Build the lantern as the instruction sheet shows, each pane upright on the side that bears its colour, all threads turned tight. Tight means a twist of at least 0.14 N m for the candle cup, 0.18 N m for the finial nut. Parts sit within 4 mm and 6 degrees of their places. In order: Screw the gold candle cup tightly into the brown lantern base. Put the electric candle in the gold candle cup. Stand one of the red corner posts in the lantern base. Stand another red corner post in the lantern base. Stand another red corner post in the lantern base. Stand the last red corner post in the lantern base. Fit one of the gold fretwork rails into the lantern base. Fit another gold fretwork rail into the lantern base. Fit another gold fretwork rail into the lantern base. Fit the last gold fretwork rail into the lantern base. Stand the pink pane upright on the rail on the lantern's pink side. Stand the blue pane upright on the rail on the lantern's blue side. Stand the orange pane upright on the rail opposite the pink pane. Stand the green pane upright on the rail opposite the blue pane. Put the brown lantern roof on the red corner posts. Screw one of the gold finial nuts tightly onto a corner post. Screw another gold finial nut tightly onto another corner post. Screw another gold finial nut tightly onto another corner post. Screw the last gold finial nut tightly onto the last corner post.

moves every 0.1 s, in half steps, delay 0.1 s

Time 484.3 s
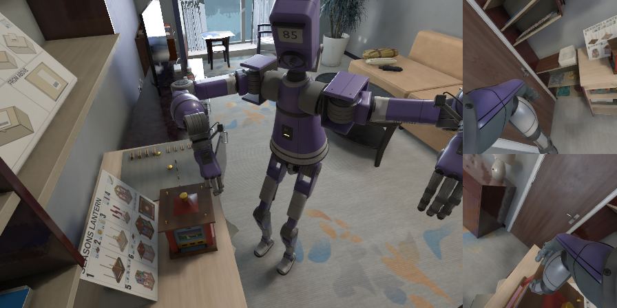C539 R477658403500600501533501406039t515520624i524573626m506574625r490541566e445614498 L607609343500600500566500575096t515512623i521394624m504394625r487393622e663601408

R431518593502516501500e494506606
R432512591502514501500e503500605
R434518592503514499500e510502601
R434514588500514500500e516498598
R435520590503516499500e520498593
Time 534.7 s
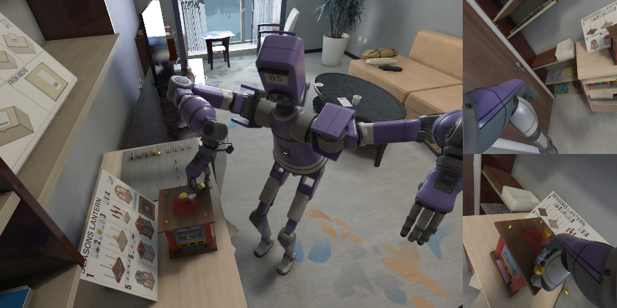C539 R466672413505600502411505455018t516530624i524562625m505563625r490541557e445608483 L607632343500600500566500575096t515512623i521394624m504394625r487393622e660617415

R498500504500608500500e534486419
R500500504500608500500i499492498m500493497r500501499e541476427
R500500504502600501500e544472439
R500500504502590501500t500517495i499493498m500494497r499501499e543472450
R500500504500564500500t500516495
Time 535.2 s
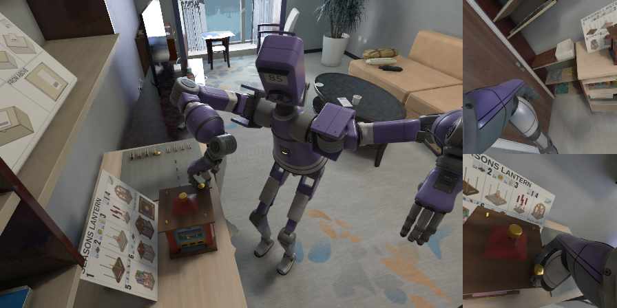C539 R465672413504600498411504546018t516529624i525561625m506562625r490542556e455602465 L607633342500600500566500575096t515512623i521394624m504394625r487393622e660617415

R498500504500532500500i498494498
Rt500515495m500495498
hold
Rt501517495
Rt500509498i499497499m500497499
Rt500500501i501500500m500499500
R499500502499480497500t500499500i500501500m500501500e498490513
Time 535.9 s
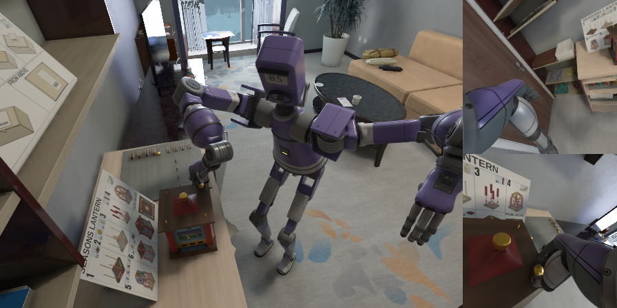C539 R465672413503600498423504564019t516528624i524562625m506562625r489543556e457602463 L607632342500600500566500575096t515512623i521394624m504394625r487393622e660617415

R499500502499450497500t500499500i500502500m500502500
R500500500498422499500t500499499i500503500m500503500
R501500498500404500500t500498499i500503500m500503500
R499500497500394500500t499497499i500506500m500505500r500499504e469500567
R498500499498392499500r500499505
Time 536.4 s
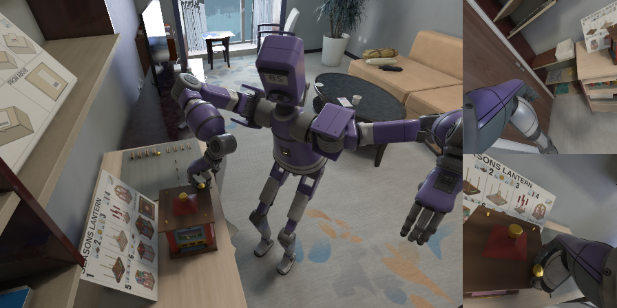C539 R465672413505600500401505509025t516525624i525565625m506565625r489543556e452600474 L607632343500600500566500575096t515512623i521394624m504394625r487393622e660617415

R500500500498392499500t499499500i499505500r500500506e461520590
R503500499498392499500m500502501r501499506
R503500499500390500500t500501501e468534596
R503502499501392498500r501498504
R500502500499394497500i500499500r500499502
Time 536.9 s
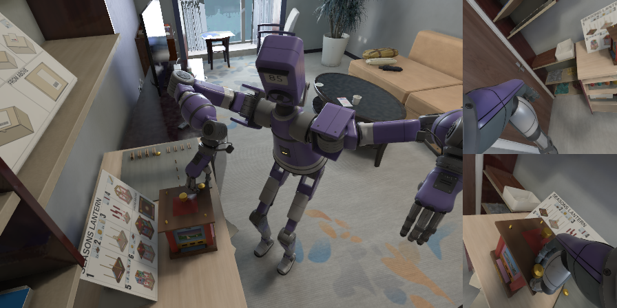C539 R466672413502600504438505422032t515523624i523570625m506570625r490541564e443608497 L607632343500600500566500575096t515512623i521394624m504394625r487393622e660617415

R500502500499400497500e486538554
R500502500498404499500i500499501m501501500
R501500498498408499500
R501500498500410500500e485554495
R500502500500412500500e484562479
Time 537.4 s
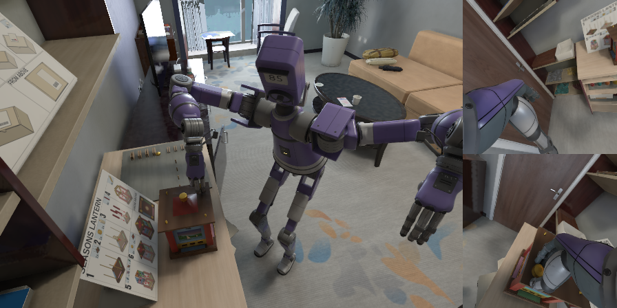C539 R466672413499600504521505402031t515524625i523569626m507570625r490540566e439619505 L607632343500600500566500575096t515512623i521394624m504394625r487393622e660617415

R499502502501420498500
R502502501498448499500
R502502501500478500500
hold
Ri501501499
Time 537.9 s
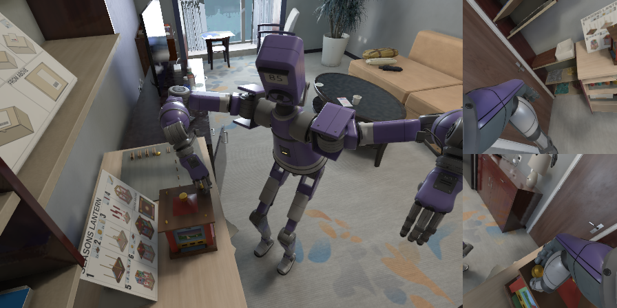C539 R466672413498600503563504423031t515524625i523569626m507570625r490540566e438625501 L607632343500600500566500575096t515512623i521394624m504394625r487393622e660617415

R500502500500500500500t500503500i501497499m500498500
Rt500506500i500494500m500495500
Ri500496500
R498500499500502500500t500506499i500496500m500495500
Rt500503499i500499500m499500500
Rt500510497i499496499m499497498r500500499
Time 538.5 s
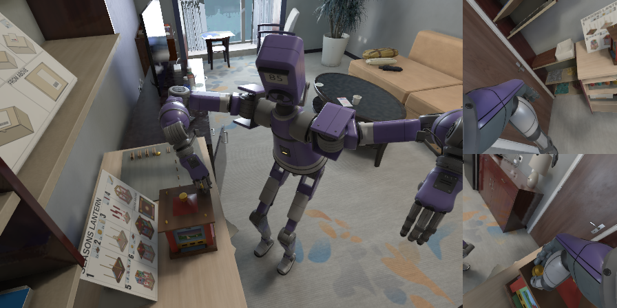C539 R466672413498600503563504422022t515528625i524564625m507565625r490540566e438625501 L607632343500600500566500575096t515512623i521394624m504394625r487393622e660617415

R500500500499504502500t501518495i498492498m499493497r500500497
R500500500500526500500t502524492i498489496m500490496
R501500498502556501500r500500497
R499500497502578501500i499489497r500500497
R498500499500590500500e508466520
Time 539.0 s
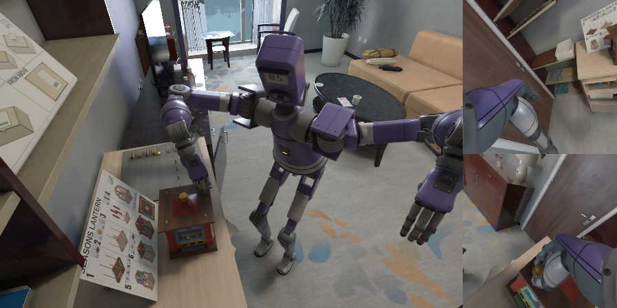C539 R466672413498600505540505409019t515530624i524563625m506564624r490540562e439623504 L607632343500600500566500575096t515512623i521394624m504394625r487393622e660617415

R498500499500596500500r500500497
R498500499500596500500r500501497
R496500498500602500500t503521493i498491497
R494500499500608500500t503519494r500501498e513460439
R493500501502610501500t502518494r500501498
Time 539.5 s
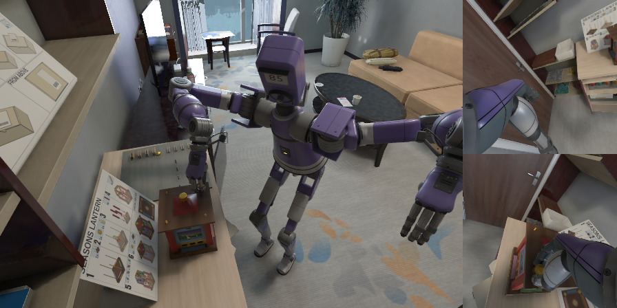C539 R466672413503600504456505411018t515531624i525562625m507565625r490541558e441614498 L607632343500600500566500575096t515512623i521394624m504394625r487393622e660617415

R495500502502610501500i498492497m499491497
R495500502502610501500m499492497r500501499e530468405
R496500503502610501500t500518494r500501499
R496500504502610501500e537482413
R497500505502610501500e541478422
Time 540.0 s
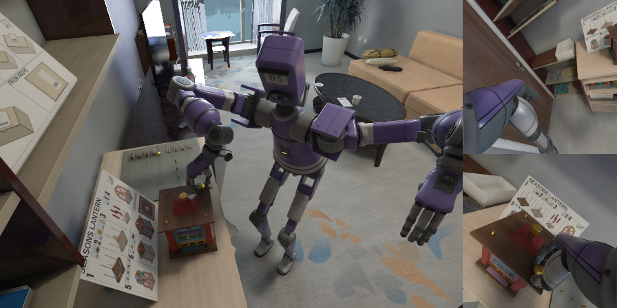C539 R466672412505600500401505488018t516530624i524562625m506563624r490543556e448606475 L607633342500600500566500575096t515512623i521394624m504394625r487393622e660617415

R497500505503606499500t501520494e543472437
R499500506503592499500t501521493e542470452
R499500506503572499500
R499500506501538498500e514492485
R500500504501514498500
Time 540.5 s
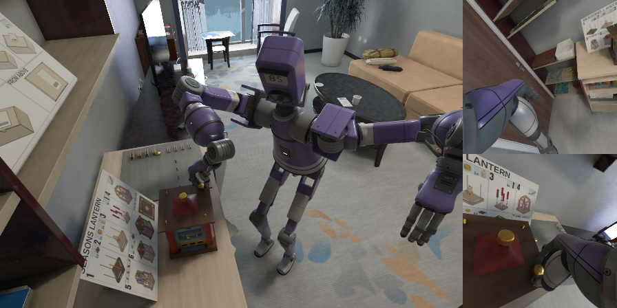C539 R465672413503600497421504562018t515529624i524561624m506563624r490543556e457601464 L607633342500600500566500575096t515512623i521394624m504394625r487393622e660617415

hold
hold
Rt502513497i499496499m500496499
R500500504501494498500t500502500i500499500m500499500
R500500504501466498500t500499500i500501500m500501500
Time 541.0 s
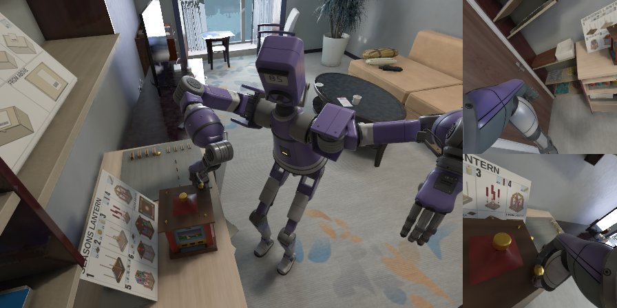C539 R465672413503600497422504562019t514528625i524561625m506563625r490543556e457601463 L607632342500600500566500575096t515512623i521394624m504394625r487393622e660617415

R498502504499432497500t500499500i500502500m500502500
R499502502499404497500t499499499i500503500m500503500
R502500501501388498500t499500499i500503500m500503500e467498571
R503500499501380498500t499499499i500504500m500503500
R503500499501380498500t500498500e460516597
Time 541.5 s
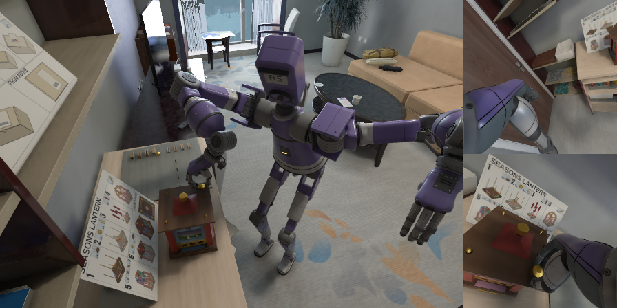C539 R465672413504600501401504483026t515525624i524565625m506567624r490543556e450601478 L607632343500600500566501575096t515512623i521394624m504394625r487393622e660617415

R503502499501394498500
R503500499499412497500i500502500m500501500r500499504
R501500498498446499500m500501500r500497506
R500500500498480499500t500501500i500502501m500502501r500498508
hold
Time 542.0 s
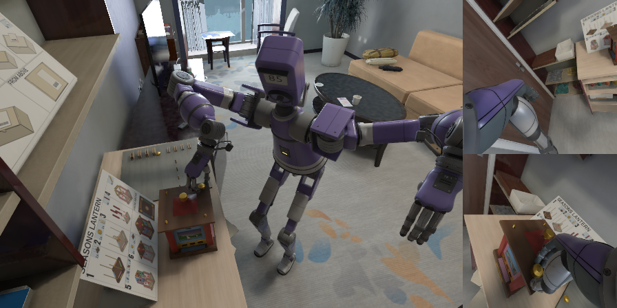C539 R465672413503600503430504429030t514523624i524568625m506569625r490540561e444606494 L607632343500600500566500575096t515512623i521394624m504394625r487393622e660617415

Ri500501501r500500504
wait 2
Ri499501500r500500501
Rt500503500i499496500m500497500
Rt500505500i500494500m500495500
Rt500505500m500495500
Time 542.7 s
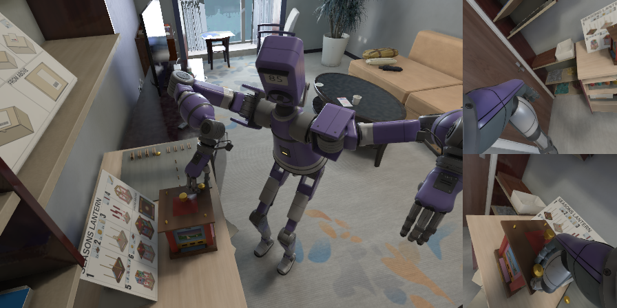C539 R465672413503600503430504429026t515526624i523566626m506567626r490540566e444607494 L607632343500600500566500575096t515512623i521394624m504394625r487393622e660617415

R501502498500502500500t500505500i500494500m500495500
Rt500501500i500498500m500499500
Rt502512497i499493498m500495498r500500499
R500502500t503524492i498489496m500490495r500500497
R500502500502502501500t503526491i498487496m500489495
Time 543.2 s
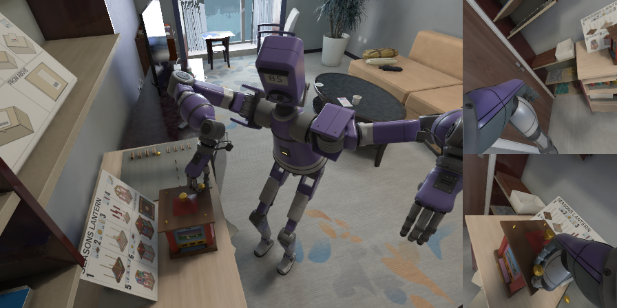C539 R465672413503600503429504429019t515529624i524563626m506563625r490540565e444606493 L607632343500600500566500575096t515512623i521394624m504394625r487393622e660617415

R498500499500506500500t502520494i498491497m500492497r500500497e505490494
R498500499500522500500t503521493i498490497m500492497r500500497
R498500499500542500500t503519494i498491497m500493497
R498500499503560499500m500494497r500500497
R497500501503570499500t505520493i498490497m499492497r500501497e524478438
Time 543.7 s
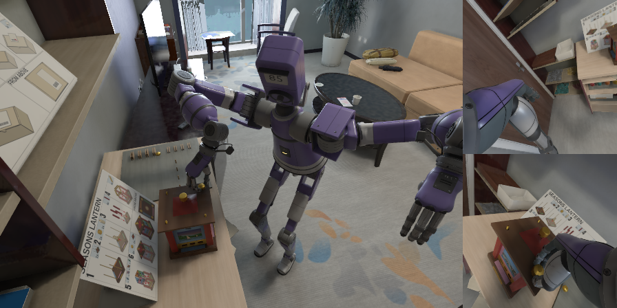C539 R465672413504600502413505451018t511530624i524562625m506562625r490540560e447603486 L607632343500600500566500575096t515512623i521394624m504394625r487393622e660617415

R499500502500574500500t507523492i498489496
R500500500499574502500t509524491i498488496m499492497r500501498
R499500497502576501500r500501498e528492440
R499500497502576501500t512522492
R498500499500576500500t514521493i497489496m500494498r500501499
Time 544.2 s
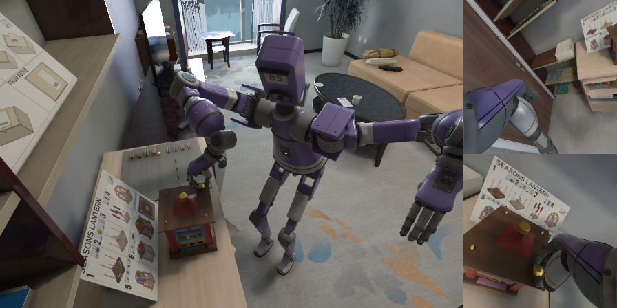C539 R465672413504600499403504523014t507532623i525562625m505560624r490542557e453600471 L607632343500600500566500575096t515512623i521394624m504394625r487393622e660617415

R498500499500574500500t516520493i497490496m501495498r500501499e521500459
R498500499500566500500t516519494m501496498
R499500497500556500500t517518495i497491497m500497499
R497500496500534500500t518516495i497489497m500498499
Rt517515495
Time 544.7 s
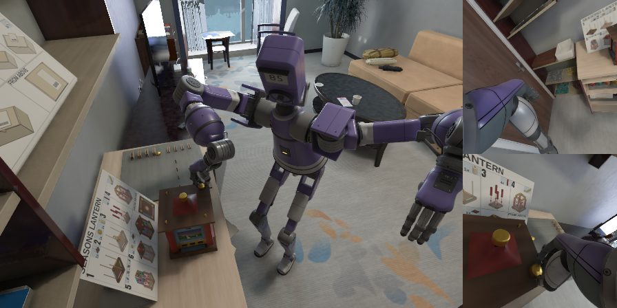C539 R466672414503600498422504562012t508533623i524562625m506558623r490543556e457601463 L607632343500600499566501575096t515512623i521394624m504394625r487393622e660617415

Ri498489496
Rt516514496m499500500
Rt512510497i498492497m499500500
Rt504503499i499497499m501500500
R495500493498496499500t500499500i500501500m501500500
R495500493499470497500t501499500i500502500m501502500
R496500494499442497500t502499500m500502500
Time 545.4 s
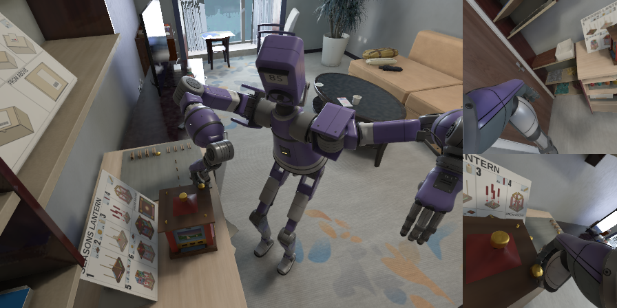C539 R465672413504600498418504557016t505531623i524563625m506560624r490543556e456601464 L607632343500600500566500575096t515512623i521394624m504394625r487393622e660617415

R498500495498418499500t503498500i500503500m500503500e480492544
R498500495498404499500t504495500i500506500m500506500r500499502
R500500496498410499500t507494501i500507500m500508501r500499505
R501500498500424500500t508494501i500504500m500508501r500497506e477502555
R500500500500456500500t506497501m500504501r500498506
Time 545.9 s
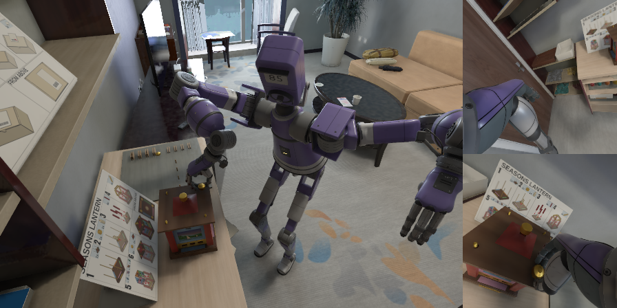C539 R465672413504600501401504486031t512524623i523570625m506569624r490541560e450601477 L607632343500600500566500575096t515512623i521394624m504394625r487393622e660617415

Rt502500501m500501501r500499505
Rr500500504
hold
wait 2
Rt501506500i500496500m500494500
Rt501510500i500490500m500490500
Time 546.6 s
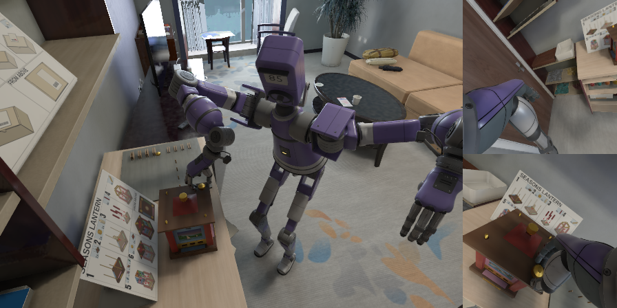C539 R465672413504600501402504478031t515524624i523570625m506570625r490540566e450601479 L607632343500600500566500575096t515512623i521394624m504394625r487393622e660617415

Rt500505500i500490500m500495500
R500500500500502500500t500499500i500496500m500495500
Rt501508498i500498499m500496498
Rt502523493i498492497m499490496r500500498
R501500498500502500500t504536485i498485494m499485492r500500497
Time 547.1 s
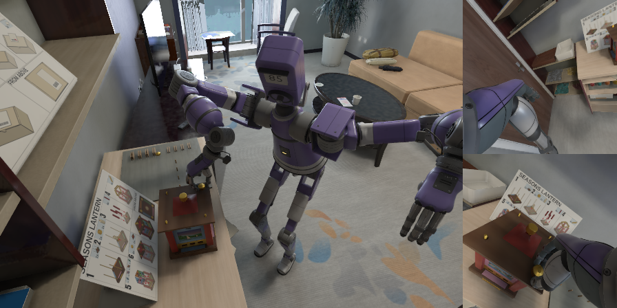C539 R465672413504600501402504479020t515528625i524563625m506562625r490540566e450601479 L607632343500600500566500575096t515512623i521394624m504394625r487393622e660617415

R501500498500506500500t504537483i497484494m499484492
R498500499500522500500t505536484i497483494r500500497
R498500499500540500500t505534485r500500497
R498500499500556500500i498484494m500485493
R497500501500568500500t507531487i498486495m500486494r500500497e522496455
